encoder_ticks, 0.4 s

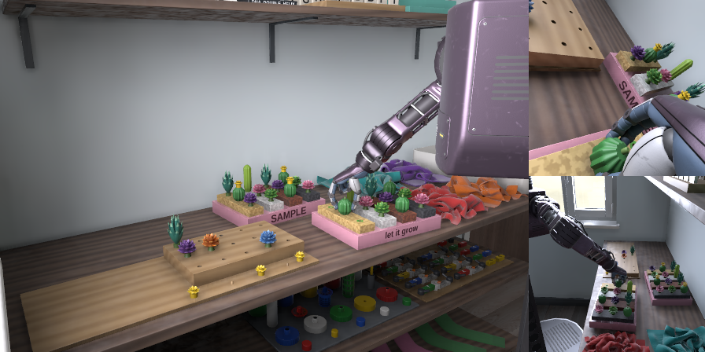R joints 84 105 -130 121 17 -28 73, 291 -413 859, -1 0 -100, 98 -18 -1, 28, tips 12 18 104, 20 59 105, 5 59 105, -8 35 47, -18 35 43. Torso joints 713. Base. Camera 198 674 1227, 26 -93 -26, -96 -27 -2
3003,3247,570,3428,2236,1729,2877,28,12,18,104,20,59,105,5,59,105,-8,35,47,-18,35,43,713,0,0,2048

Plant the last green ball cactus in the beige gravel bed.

2952,3259,644,3451,2287,1717,2838,55,13,2,104,20,74,105,5,76,105,-8,35,50,-18,35,45,713,0,0,2048
